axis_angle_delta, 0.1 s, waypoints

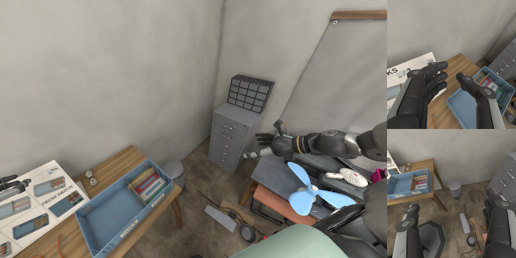R 401 -394 406, 68 38 -63, 43 -90 -8, 126, tips 0 -75 145, 23 74 147, 0 74 147, -23 74 147. L 536 462 391, 86 -20 -47, -20 -98 4, 16, tips 0 18 145, 23 -16 147, 0 -15 146, -23 -15 147. Base. Camera 133 -28 815, 73 -26 -64, -33 -94 0

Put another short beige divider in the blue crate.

right position: -0.1 0.0 0.0; rotation: 0.05 -0.95 -0.31 0.1
left position: -0.4 3.3 -0.5; rotation: 0.15 0.66 0.74 4.1; gripper: 1.5; thumb: 0.0 0.0 0.0; index: 0.0 0.0 0.0; middle: 0.0 0.0 0.0; ring: 0.0 0.0 0.0
base: 0.0 -0.1 0.0
